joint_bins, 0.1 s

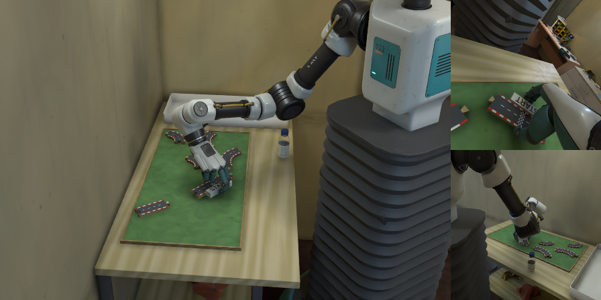R joints 16 27 88 64 -108 -96, 388 -305 716, 0 0 -100, -24 97 0, 53, tips 16 13 124, 24 81 125, 7 81 126, -10 43 56, -22 42 51. Torso joints 313. Base. Camera 1021 837 1636, -43 -74 -52, -86 50 1

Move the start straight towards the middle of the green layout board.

128 127 126 127 128 127 103 128 128 128 128 128 128 128 128 128 128 128 128 128 128 128 128 128 128 128
